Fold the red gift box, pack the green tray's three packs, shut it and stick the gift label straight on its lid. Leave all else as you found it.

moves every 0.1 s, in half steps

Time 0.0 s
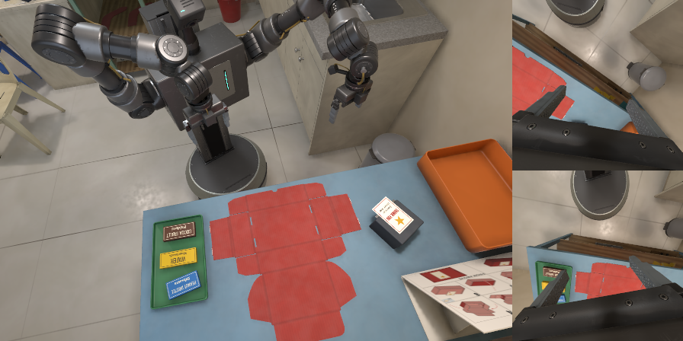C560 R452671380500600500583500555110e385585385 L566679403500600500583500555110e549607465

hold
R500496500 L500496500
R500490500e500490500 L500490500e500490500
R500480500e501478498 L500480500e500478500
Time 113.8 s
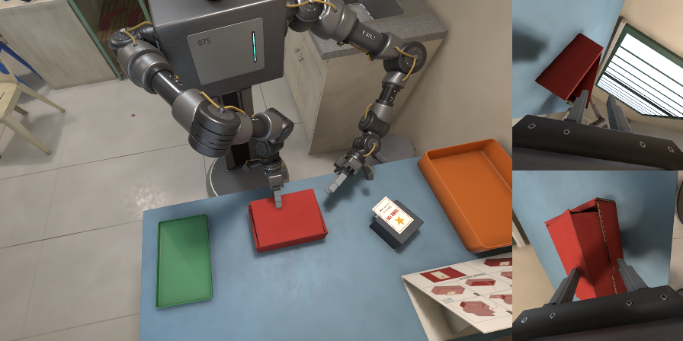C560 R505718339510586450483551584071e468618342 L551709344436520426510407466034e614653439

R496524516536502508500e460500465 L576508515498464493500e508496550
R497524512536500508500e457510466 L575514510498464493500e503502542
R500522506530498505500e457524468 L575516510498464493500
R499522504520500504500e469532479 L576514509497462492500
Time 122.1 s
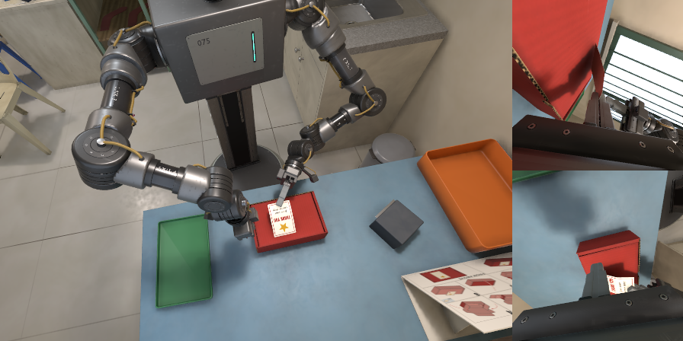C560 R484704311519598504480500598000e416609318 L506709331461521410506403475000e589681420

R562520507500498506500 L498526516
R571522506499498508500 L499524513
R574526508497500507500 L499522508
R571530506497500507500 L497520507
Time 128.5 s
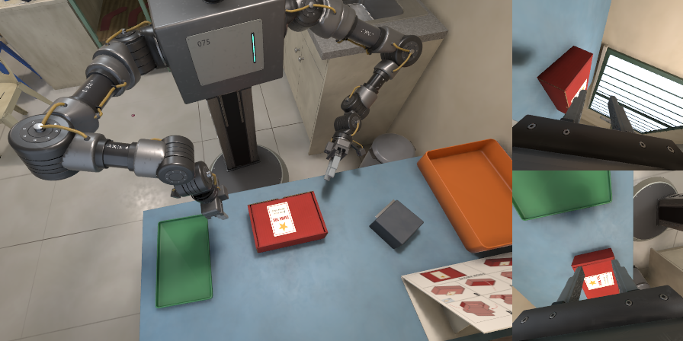C560 R463688321517599504479500598051e395599319 L550703353461521410506403475040e615654451

hold
R500500500500500500500
hold
hold
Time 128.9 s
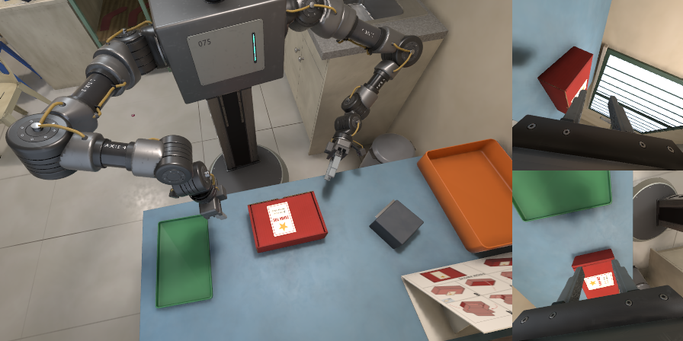C560 R462688321517599504479500598051e393599320 L550704353461521410506403475040e615654451

hold
hold
hold
hold
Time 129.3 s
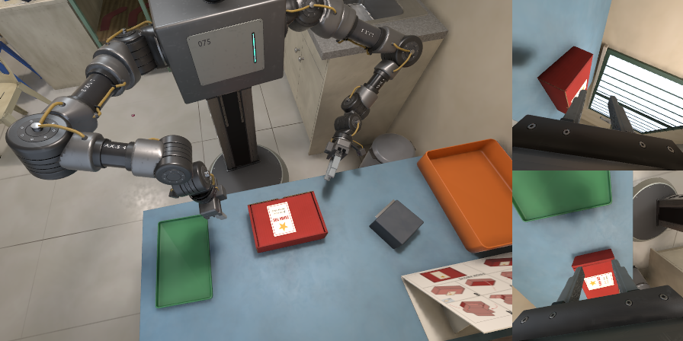C560 R462688321517599504479500598051e393599320 L550704353461521410506403475040e615654451

hold
hold
hold
hold
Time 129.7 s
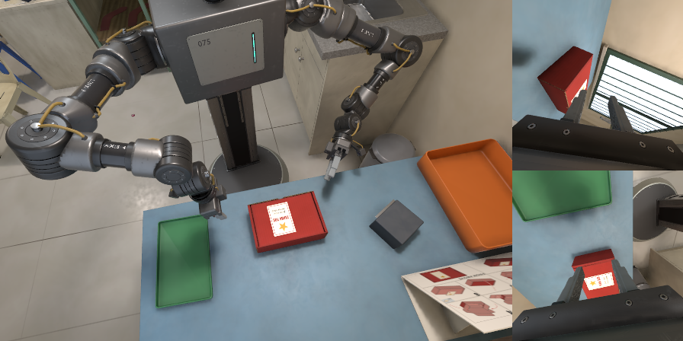C560 R462688321517599504479500598051e393599320 L550704353461521410506403475040e615654451

hold
hold
hold
hold
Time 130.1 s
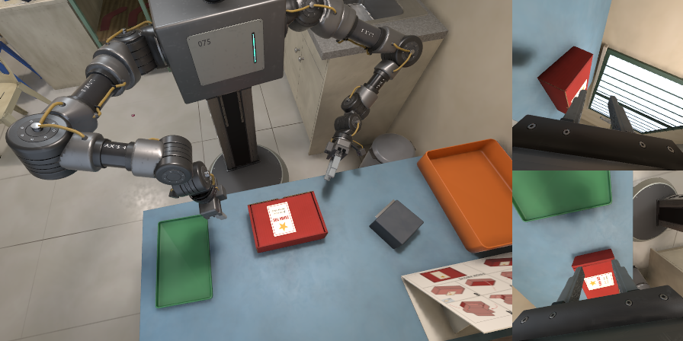C560 R462688321517599504479500598051e393599320 L550704353461521410506403475040e615654451

done
